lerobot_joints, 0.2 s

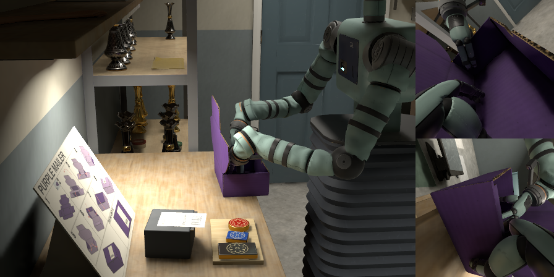R joints 17 28 -31 101 64 -59 -53, 449 -99 834, 54 2 -84, 0 100 2, 13, tips 15 26 103, 17 52 104, 4 52 105. L joints 23 14 -27 89 66 -78 -20, 438 44 813, 7 -1 -100, -33 94 -3, 81, tips 13 11 102, 18 -89 104, 3 -89 105. Torso joints 319. Base. Camera 615 1579 1452, -6 -95 -30, -100 6 0
{"right_j1.pos": 16.9, "right_j2.pos": 28.2, "right_j3.pos": -31.2, "right_j4.pos": 100.9, "right_j5.pos": 63.9, "right_j6.pos": -58.6, "right_j7.pos": -52.9, "right_grip.pos": 16, "right_thumb_x.pos": 15.3, "right_thumb_y.pos": 26.2, "right_thumb_z.pos": 103.4, "right_index_x.pos": 17.1, "right_index_y.pos": 52.3, "right_index_z.pos": 103.9, "right_middle_x.pos": 4.4, "right_middle_y.pos": 51.7, "right_middle_z.pos": 104.6, "left_j1.pos": 23.0, "left_j2.pos": 14.0, "left_j3.pos": -27.3, "left_j4.pos": 88.8, "left_j5.pos": 65.6, "left_j6.pos": -78.2, "left_j7.pos": -19.6, "left_grip.pos": 100, "left_thumb_x.pos": 13.3, "left_thumb_y.pos": 11.5, "left_thumb_z.pos": 102.0, "left_index_x.pos": 18.0, "left_index_y.pos": -89.0, "left_index_z.pos": 104.3, "left_middle_x.pos": 2.8, "left_middle_y.pos": -89.5, "left_middle_z.pos": 105.4, "t1.pos": 318.7, "forward.pos": 0.0, "left.pos": 0.0, "turn_left.pos": 0.0}

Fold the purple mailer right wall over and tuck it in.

{"right_j1.pos": 17.3, "right_j2.pos": 28.1, "right_j3.pos": -31.0, "right_j4.pos": 100.9, "right_j5.pos": 63.7, "right_j6.pos": -58.8, "right_j7.pos": -52.4, "right_grip.pos": 0, "right_thumb_x.pos": 15.3, "right_thumb_y.pos": 53.8, "right_thumb_z.pos": 90.8, "right_index_x.pos": 17.1, "right_index_y.pos": 36.2, "right_index_z.pos": 97.9, "right_middle_x.pos": 4.4, "right_middle_y.pos": 39.2, "right_middle_z.pos": 100.1, "left_j1.pos": 22.8, "left_j2.pos": 13.8, "left_j3.pos": -27.6, "left_j4.pos": 86.8, "left_j5.pos": 65.8, "left_j6.pos": -77.4, "left_j7.pos": -21.4, "left_grip.pos": 91, "left_thumb_x.pos": 14.8, "left_thumb_y.pos": 3.8, "left_thumb_z.pos": 102.9, "left_index_x.pos": 18.0, "left_index_y.pos": -89.1, "left_index_z.pos": 104.6, "left_middle_x.pos": 6.2, "left_middle_y.pos": -76.4, "left_middle_z.pos": 108.0, "t1.pos": 318.2, "forward.pos": 0.0, "left.pos": 0.0, "turn_left.pos": 0.0}
